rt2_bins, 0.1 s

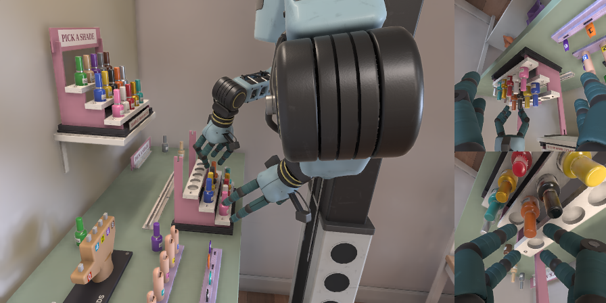R 221 -161 143, 21 -26 -94, 78 63 0, 29, tips 19 -22 131, 19 23 131, -19 20 130, -19 -20 130. L 93 77 153, 42 -49 -77, 76 65 0, 112, tips 19 66 131, 19 -66 131, -19 -66 131, -19 66 131. Base. Camera 127 686 511, 5 -93 -37, -100 -8 6

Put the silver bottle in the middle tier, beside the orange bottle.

0 128 128 130 128 128 128 187 128 128 128 128 128 128 128 128 128 128 128 128 128 128 128 128 128 128 0 128 128 128 128 128 128 128 128 128 128 128 128 128 128 128
